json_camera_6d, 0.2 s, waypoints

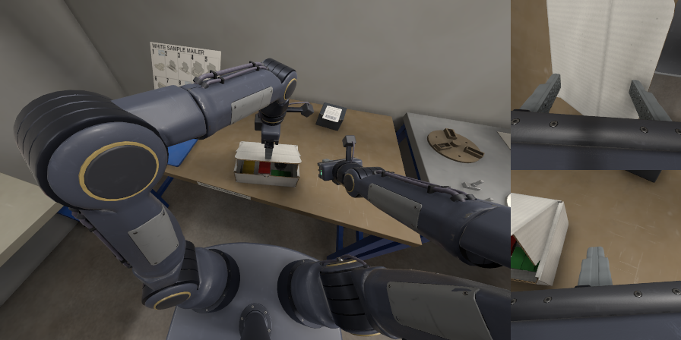R 250 -27 600, 1 -24 97, 99 -16 -5, 0. L 46 -88 554, 2 42 91, -10 90 -42, 89. Base. Head 6 54. Camera 614, 0 -58 -81
{"right": {"position": [0.250, -0.027, 0.600], "rotation": [-0.165, -0.957, -0.239, 0.986, -0.158, -0.047], "gripper": 0.000}, "left": {"position": [0.046, -0.088, 0.554], "rotation": [0.995, 0.079, -0.059, -0.096, 0.902, -0.420], "gripper": 0.089}, "base": [0.000, 0.000, 0.000], "head": [0.100, 0.951]}

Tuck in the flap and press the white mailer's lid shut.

{"right": {"position": [0.249, -0.048, 0.605], "rotation": [-0.314, -0.940, -0.137, 0.949, -0.313, -0.029], "gripper": 0.000}, "left": {"position": [0.044, -0.079, 0.556], "rotation": [0.995, 0.076, -0.062, -0.094, 0.920, -0.381], "gripper": 0.089}, "base": [0.000, 0.000, 0.000], "head": [0.100, 0.951]}
